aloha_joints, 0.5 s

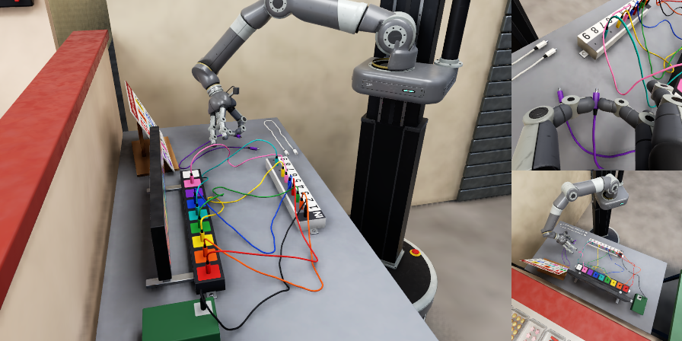R joints 76 71 1 65 -9 98 -112, 286 -479 887, 21 64 -74, 98 -13 17, 4, tips 0 -16 158, 30 94 176, 0 12 161, -30 100 175. Torso joints 878. Base. Camera 1479 369 1535, -74 -47 -48, -53 85 -1
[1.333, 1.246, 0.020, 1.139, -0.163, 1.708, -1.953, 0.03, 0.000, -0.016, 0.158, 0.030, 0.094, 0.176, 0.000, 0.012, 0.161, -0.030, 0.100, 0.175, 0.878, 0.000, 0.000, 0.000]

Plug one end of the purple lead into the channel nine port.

[1.221, 0.888, -0.056, 1.513, -0.060, 1.452, -1.772, 0.00, 0.000, 0.003, 0.145, 0.030, 0.094, 0.176, 0.000, -0.018, 0.138, -0.030, 0.100, 0.174, 0.877, 0.000, 0.000, 0.001]
